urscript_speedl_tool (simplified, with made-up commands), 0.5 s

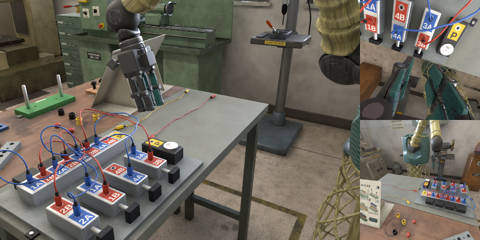R -86 310 786, 27 95 -17, 52 1 86, 33. Camera 548, 0 42 91, 100 1 0

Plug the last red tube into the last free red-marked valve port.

speedl(in_tool([0.066, 0.119, -0.026, 0.20, -0.56, 0.39]), a=5)
rq_move(181)
